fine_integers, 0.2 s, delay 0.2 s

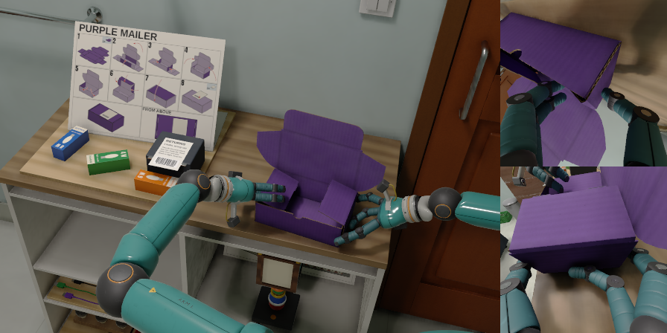R 613 59 28, 30 79 -53, 92 -39 -6, 92, tips 0 -85 139, 12 61 146, -12 -14 130. L 657 247 64, 48 -72 -50, 54 69 -48, 52, tips 0 35 146, 12 -34 146, -12 -34 147. Base. Camera -350 329 995, 76 -2 -64, 0 -100 4
61269,5942,2849,-19654,-12569,-10338,9170,0,-8496,13917,1152,6134,14566,-1151,-1367,13027,65707,24737,6357,4454,21971,-9174,5183,0,3497,14569,1151,-3422,14607,-1152,-3371,14673,0,0,0

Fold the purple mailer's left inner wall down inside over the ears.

61289,5988,2845,-19658,-12571,-10339,7730,0,-8146,14097,1151,5359,14676,-1151,-1200,13084,65913,24712,6184,4906,23111,-9602,4976,0,3245,14552,1151,-3406,14601,-1152,-3381,14669,1,2,1
